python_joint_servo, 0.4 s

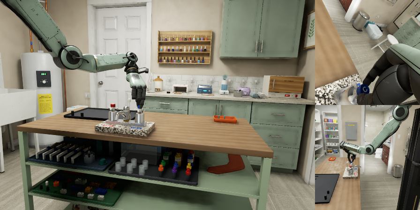R joints 23 32 66 -36 -111 105, 546 -327 966, 0 0 -100, -74 -68 0, 10, tips 20 34 149, 21 72 151, 8 54 76, -13 52 68. Torso joints 796. Base. Camera -402 -769 1143, 93 34 -17, 34 -94 2
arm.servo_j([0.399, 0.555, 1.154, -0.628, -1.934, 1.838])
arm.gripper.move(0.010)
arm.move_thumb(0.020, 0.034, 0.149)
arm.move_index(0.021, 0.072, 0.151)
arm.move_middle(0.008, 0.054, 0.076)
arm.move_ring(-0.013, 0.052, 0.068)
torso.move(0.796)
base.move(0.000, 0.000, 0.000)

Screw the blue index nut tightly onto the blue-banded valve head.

arm.servo_j([0.392, 0.515, 1.220, -0.647, -1.890, 1.724])
arm.gripper.move(0.009)
arm.move_thumb(0.020, 0.033, 0.149)
arm.move_index(0.021, 0.074, 0.151)
arm.move_middle(0.008, 0.053, 0.077)
arm.move_ring(-0.013, 0.051, 0.068)
